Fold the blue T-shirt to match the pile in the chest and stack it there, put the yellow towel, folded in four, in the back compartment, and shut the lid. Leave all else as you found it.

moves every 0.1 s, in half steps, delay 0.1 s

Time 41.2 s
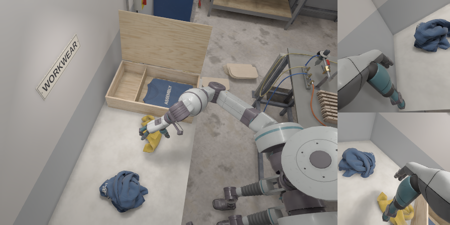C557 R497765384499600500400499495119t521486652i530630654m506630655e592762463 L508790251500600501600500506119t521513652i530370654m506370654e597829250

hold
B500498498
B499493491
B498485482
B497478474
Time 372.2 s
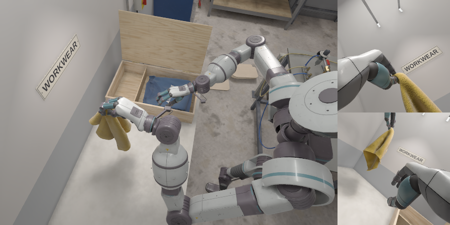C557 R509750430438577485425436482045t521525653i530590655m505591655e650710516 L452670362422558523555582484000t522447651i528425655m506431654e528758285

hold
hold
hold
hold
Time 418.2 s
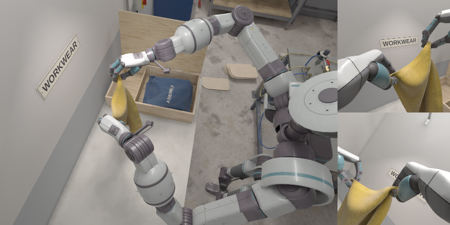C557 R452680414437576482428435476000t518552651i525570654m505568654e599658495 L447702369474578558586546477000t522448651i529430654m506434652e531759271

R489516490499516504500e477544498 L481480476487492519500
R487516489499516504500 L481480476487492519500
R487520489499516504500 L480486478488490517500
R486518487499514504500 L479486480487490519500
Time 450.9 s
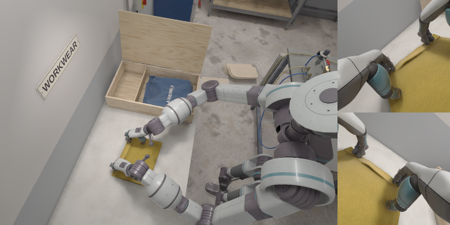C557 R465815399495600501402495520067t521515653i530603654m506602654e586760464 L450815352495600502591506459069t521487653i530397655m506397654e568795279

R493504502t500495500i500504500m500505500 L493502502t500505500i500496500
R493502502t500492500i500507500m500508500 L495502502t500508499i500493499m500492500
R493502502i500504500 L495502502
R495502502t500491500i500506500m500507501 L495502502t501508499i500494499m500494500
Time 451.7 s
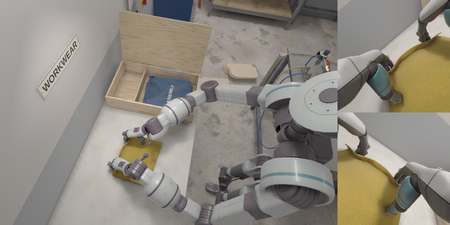C557 R463815400495600501402495520091t521501653i530612654m506612654e584760463 L448815353495600502591506459092t522499653i530387654m506387654e567794280

Rt500499500i500498500 L500504500t500500501i500501500
Rt500509501i500494501m500498500 L500504500t500494501i500504500m500502500
R500504500t501517501i500489501m500495500 Lt500485501i500509500m500505500
R499504502499500502500t501522500i500488500m500494499 L500504500500500500500t500476500i500514500m500507500
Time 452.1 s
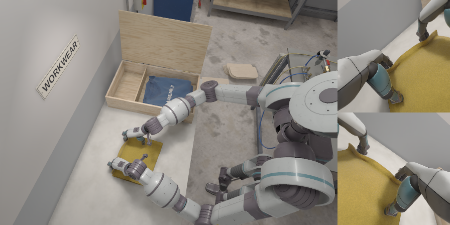C557 R462816400495600501402495520087t521502653i530608655m506611655e584760463 L448815353495600502591505459089t522499654i530390654m506389654e567794280

Rt501516500m500495500 Lt501478499i500512500m500507500
Ri500495499m500494500 Lt501487499i500508500m500507500
Rt500504499i500496499m500493500 Lt500494499i500506500m500508500
Rt500502499i500497500m500494500 Li500505500m500508500
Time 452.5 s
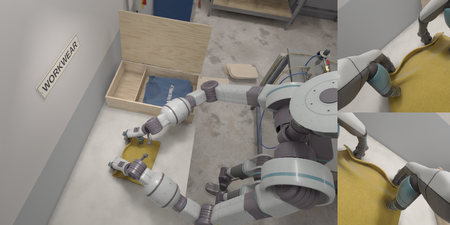C557 R462815400495600500402495520063t522517654i530597654m506604654e585760463 L448816353496600502591505459057t522478653i530404655m506398654e567794280

Rt500502499i500497500m500495500 Li500504500m500507500
Rt500503500i500497500m500496500 Lt500498500i500504500m500505500
Lm500504500
Rt500502500m500498500 Lm500503500
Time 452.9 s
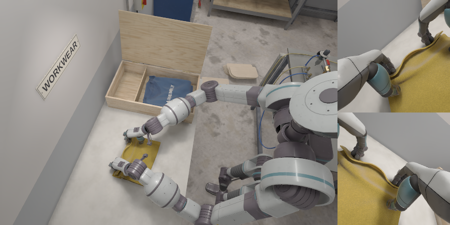C557 R462816400495600500402495520057t522518653i530594654m506597654e585760463 L448816353495600502591505459049t522477653i530409655m506406654e567794280

hold
Rm500499500 Li500501500m500502500
Rt500501500 Lt500499500
R498502499501500503500t500499500i500501500m500501500 L498502499501500503500t500501500i500499500m500499500
R498500499502500507500t500494501i500508501m500507501 L498500499502500507500t500508501i500491501m500491501
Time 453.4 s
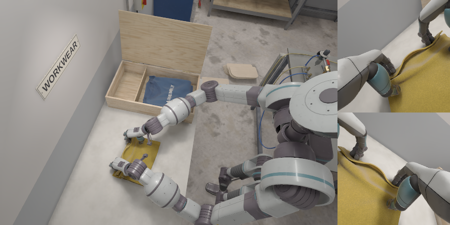C557 R462815400494600501402494520056t521518653i530593654m506596654e585760463 L448816353495600502591506459047t522477653i530410655m506409654e567795280

R500500500502500511500t500498500i500506500m500503500 L498498499505500510500t500502500i500496500m500496500
R500498500502500511500t500496500i500508500m500506500 L500498500505500510500t499504500i500494500m500495500
R500500500502500511500t500499500i500502500m500501500 L500498500505500510500t499501500i500499500m500500499
R500500500502500511500t500495500i500505500m500504500 L500498500505500510500t499505500i500496500m500496500
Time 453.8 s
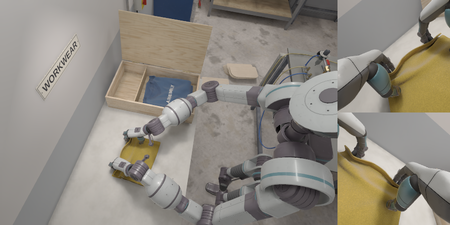C557 R462815400487599502403487520066t521515653i530602654m506602654e587762464 L448815353488599505590513459058t521481653i530403655m506403654e570796279

R500500500502500511500t500497500i500501500m500501500 L500498500505500510500t500503500i500498500m500499500
R498498499502500511500t500493500i500505500m500505500 L498498499504502512500t500506499i500495499m500495500
R500500500503500510500t500489500i500507500m500507500 L498498499505500510500t500510500i500493500m500493500
Rt500489500 L499500497502500505500t500514500i500491500m500490500
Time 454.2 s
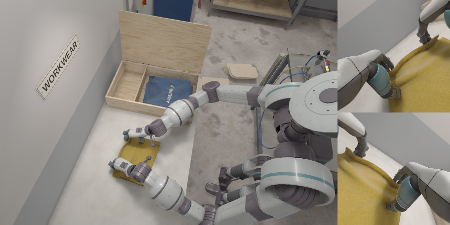C557 R461814400480598504404480519076t521510653i530607655m506607655e589763465 L447814353481598508589521460068t521486653i530398655m506398654e573798277

Rt501490500 L500502500t500515500i500492500m500492500
Lt500512499
Lt500509499
Lt500506499
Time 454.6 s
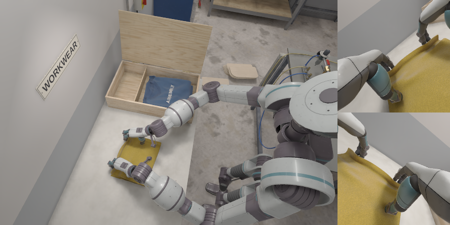C557 R461813400480598504404479519086t521503653i530610654m506610655e589763465 L447813353481598508589521459088t521498653i530390655m506390654e573798277

Rt500498500i500498500m500499500 Lt500504500
Rt500505500i500495500m500498500 Lt501502500
Rt500510500i500493500m500496499 Lt501495501i500503500m500502500
Rt501512500i500493500m500496499 Lt501488501i500507500m500504500
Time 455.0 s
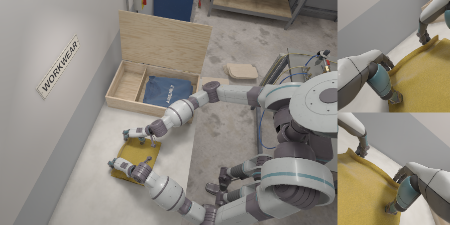C557 R462813400480598504404480519080t521506653i530605654m506608654e589763465 L447814353481598508589521459087t521498653i530390655m506390654e573798277

R497504501t501509500i500495500m500496500 Lt501481501i500511500m500506500
Ri500496500m500496500 Lt501485500i500508500
Rm500496501 Lt500492500m500505500
Ri500498500m500496500 Li500503500m500506500
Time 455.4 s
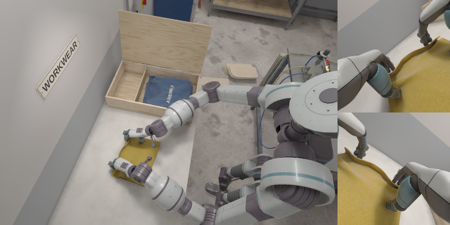C557 R462814400480598504404479519067t522514653i530600654m506603654e589763465 L447814353481598508589521459063t522482654i530401655m506396654e573798277

Ri500498500 Lt500498500i500503500m500506500
Rm500498500 Li500503500
Rm500498500 Li500503500m500503500
Ri500499500 Lm500503500
hold
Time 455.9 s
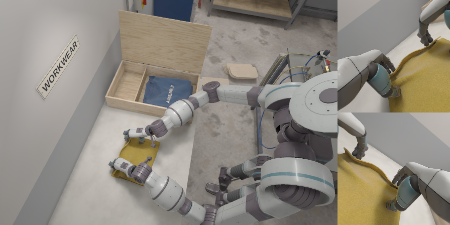C557 R462814400480598504404479519064t522515653i530598654m506599654e589763465 L447814353481598509589521459057t522481654i530405655m506403654e574798277

R495502502500500500500 L496500501501500498500
R481498506498500495500t500498500i500503500m500503500 L482496502498500493500t500503500i500496500m500497500
R466492507498500489500t499500500 L468492506495500490500t500501500i500497500m500498500
R459490509496500486500t499496500i500508500m500506500e459470484 L463490508494500487500t500505500i500493500m500494500
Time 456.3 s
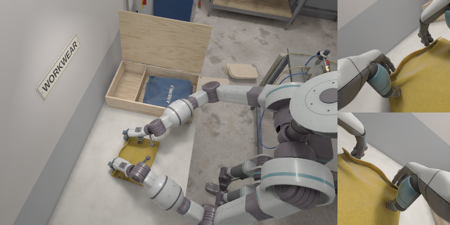C557 R458813401484599503403483520066t522514653i530600654m506601654e586761464 L444812354485599507590517459060t522483654i530402655m506402654e569795279

R461494508496500486500t500499500i500503500m500502500e462472482 L466494507494500485500t500501500i500498500m500498500
R465498509496500486500t500496500i500505500m500504500e464476481 L468498506494498485500t500504500i500496500m500495500
R470502507498500487500t500499500i500501500m500502500 L472502507494498487500t500501500i500499500m500498500
R472506507498500487500t500499500i500501500 L474506508494500487500t500503500i500497500m500496500
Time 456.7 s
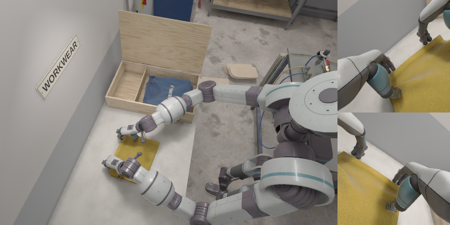C557 R452812402493600501402493520073t521511653i530605655m506605654e580757461 L438812355494600503591507459067t522486654i530399655m506398654e561791283

R477510505498500489500m500499500 L477508507495500490500m500499500
R483512505m500499500 L482512502m500499500
R492514504 L491514501t500500499
R498514499500500500500t500501500i500499500 L498512499500500500500t500499500
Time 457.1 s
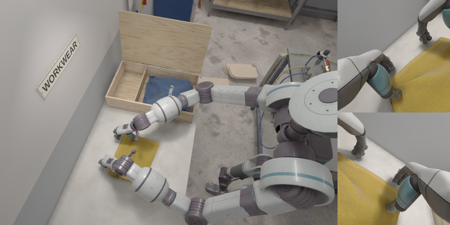C557 R447815404500600500402500520074t521511653i530605655m506605654e574755456 L434814356500600500591500459071t522488653i530397655m506396654e554786288

R500508500 L500510500
R500506500
hold
Lt499499500
